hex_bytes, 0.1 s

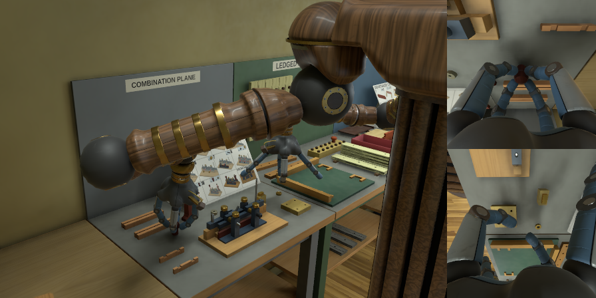R 226 613 1399, 0 100 0, 4 0 100, 34, tips 0 -27 163, 145 0 159, 0 27 162, -144 0 159. L -155 679 1170, -14 98 15, -4 14 -99, 27, tips 0 23 178, 24 0 178, 0 -24 179, -23 0 179. Base. Camera 728, 0 33 94, 100 -1 0

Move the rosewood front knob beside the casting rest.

800800800800800800D348008008008008008008008008008008008008047FE80C8097F8800EF6800800800800800800800800800800800800800800800
